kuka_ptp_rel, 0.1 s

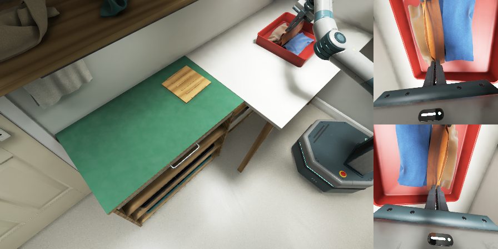R joints 115 18 -102 73 100 -83 -37, 757 -93 123, 29 0 -96, 96 1 29, 3. L joints 109 18 -91 73 92 -90 -34, 754 83 122, 29 1 -96, -96 -2 -29, 3. Torso joints 457. Base. Camera 342 1336 903, 38 -36 -85, -69 -73 0

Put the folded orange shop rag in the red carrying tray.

R: PTP_REL {A1 0.03, A2 0.64, A3 -0.14, A4 2.03, A5 -0.69, A6 0.58, A7 1.48}
R: GRIP(5.0)
L: PTP_REL {A1 -0.20, A2 0.99, A3 0.07, A4 2.61, A5 -0.68, A6 0.76, A7 1.79}
L: GRIP(0.0)
